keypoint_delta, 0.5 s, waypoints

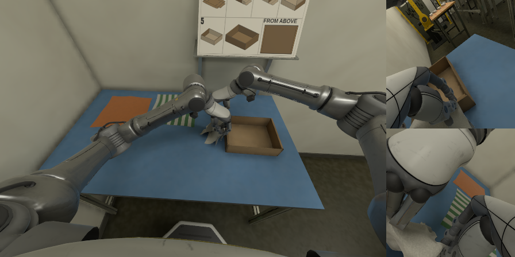R 116 492 507, 0 100 3, -100 -1 9, 0, tips 16 31 133, 23 45 132, 7 47 133, -11 51 132. L 109 491 394, -1 100 0, -100 -1 8, 0, tips 21 -63 128, 25 -75 134, 5 -41 130, -11 -59 132. Base. Head 5 50. Camera 1416, 0 77 64, 100 0 0

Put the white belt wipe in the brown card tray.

R573514495500500500500500500t503531488i496486492m498493496r500500500 L573515493501500500501500500t502480487i498516495m500501500 B500500500
